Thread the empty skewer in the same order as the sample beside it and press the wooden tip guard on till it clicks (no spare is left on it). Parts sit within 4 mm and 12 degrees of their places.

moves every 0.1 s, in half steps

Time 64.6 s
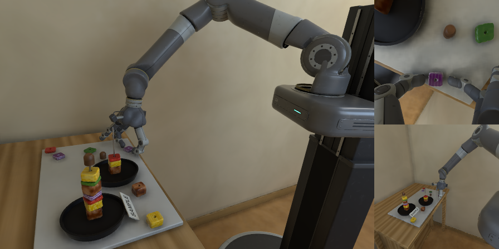C520 R450604456489599491420497559047t500464658i530624657m500534660r470623659e527468478

R500502500
hold
hold
Rt500507500m500492500r500502498
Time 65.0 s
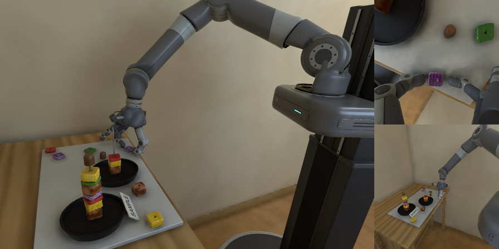C520 R450604456489599491420497559046t500464658i530624657m500534660r470622659e527468478

Rt500511500m500488500
Rm500488500
Rt500511500m500490500
Rt500499500i500499501m500499499
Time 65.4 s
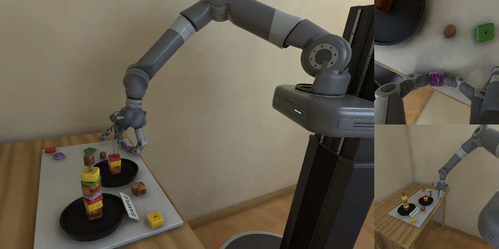C520 R450604456489599491420497559027t500473658i530624657m500524661r470621660e527468478

Rt500500499i500496503m500497497r500500499
Rt500501497i500493506m500493495r500495504
Rt500502498i500493506m500494497r500492506
R500492498t500505498i500492506m500493498r500493506
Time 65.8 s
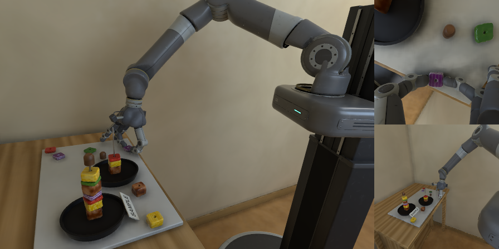C520 R450604456489599491419496559028t500472657i530618663m500523659r470616665e527468478

R502478496i500492506r500493505
R501460486500504500500i500492506r500495503
R500444470500508500500i500492505m500493498r500497502
R502434450500514498500i500492505r500494503
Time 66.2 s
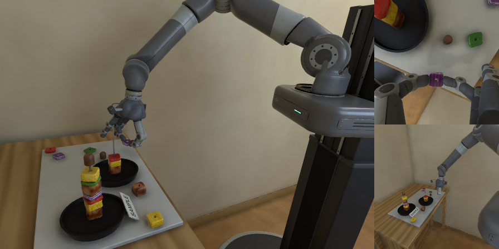C520 R450594452488599492422496563027t500473657i530608670m500523659r470609669e529461475

R503430436500518496500i500495503r500493504
R503424430500520498500i500494503r500495503
R505422430500520498500r500494503e515446455
R505420432500518498500e519450459
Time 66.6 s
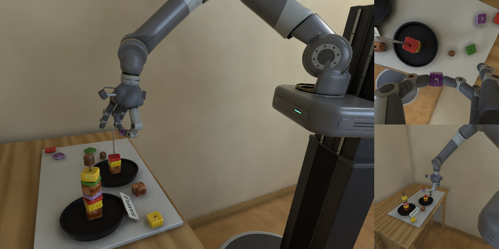C520 R451578437488599494433496574027t500472657i530601674m500523660r470601674e532448465

R505422432500518500500i500496502
R505424432500518500500i500495502r500496501
R505430432500518500500
R503444438498516502500i500496501r500496501
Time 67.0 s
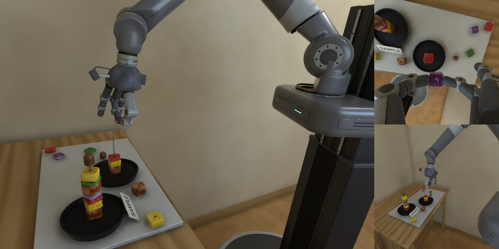C520 R452561422487599496444496583027t500472657i530596676m500523660r470596675e536438454

R502464448498512502500
R501480464500508500500
R499494482500504500500
R498500494
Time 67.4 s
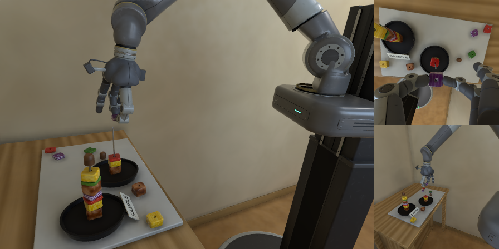C520 R452558415486599496448496586027t500472657i530594676m500523660r470594676e538434449

hold
hold
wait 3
R494500498
R490502495
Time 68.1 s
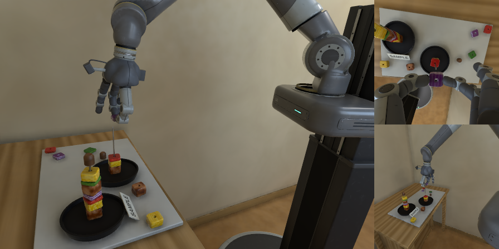C520 R451558415486599496448496585027t500472657i530594676m500523660r470594676e537435448

R486504493
R488508493
R490510495
R494512498
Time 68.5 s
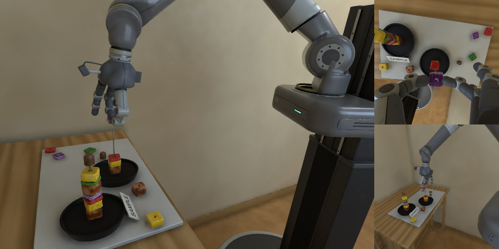C520 R449559413486599496448496585027t500472657i530594676m500523660r470594676e535437448

R498514498e492510505
R500518498
R502520500
R502522500
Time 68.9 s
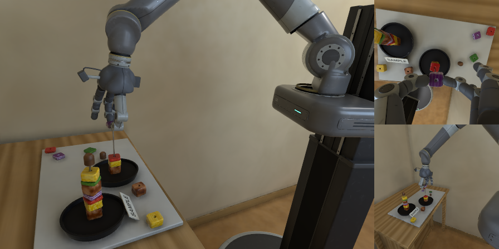C520 R449563413486599496448496585027t500472657i530594676m500523660r470594676e533439448

R500530500
R500542500
R500560500
R500572500
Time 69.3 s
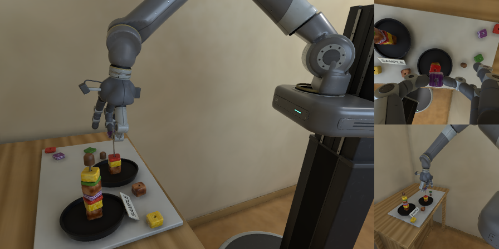C520 R449573413486599496448496585027t500472657i530594676m500523660r470594676e529443448

R500570500
R500556500
R500538502e486522503
R502524500
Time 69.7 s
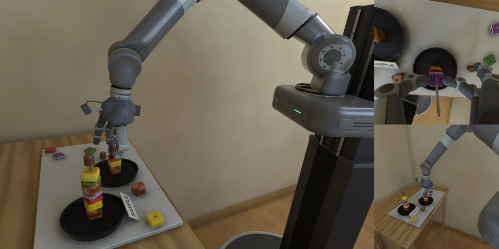C520 R449586413486599496448496585027t500472657i530594676m500523660r470594676e524450447

R500510500
hold
hold
hold
Rt500504499m500495498
